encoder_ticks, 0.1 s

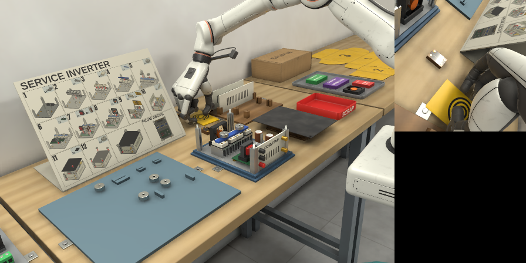R joints 2 48 67 9 77 -120, 727 70 -2, -2 -17 -99, 11 98 -17, 17, tips 24 40 154, 24 95 158, 9 62 105, -14 57 94, -30 55 85. Torso joints 485. Base. Camera -65 987 512, 60 -68 -42, -77 -63 -7
2068,2599,2814,2146,2924,680,17,24,40,154,24,95,158,9,62,105,-14,57,94,-30,55,85,485,0,0,2048

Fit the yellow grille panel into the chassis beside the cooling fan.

2069,2595,2811,2140,2933,678,14,24,40,154,25,89,156,9,61,106,-14,57,94,-30,55,85,485,0,0,2048
